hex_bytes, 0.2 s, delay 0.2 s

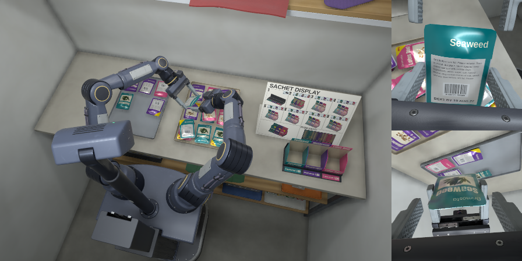R -35 1040 675, -60 67 44, -59 0 -81, 90. L -81 1080 709, 60 67 -43, -59 0 -81, 79. Base. Camera 1305, -5 89 45, 100 5 0

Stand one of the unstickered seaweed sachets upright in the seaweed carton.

8088038298008008004B580080080080080080053C800800800
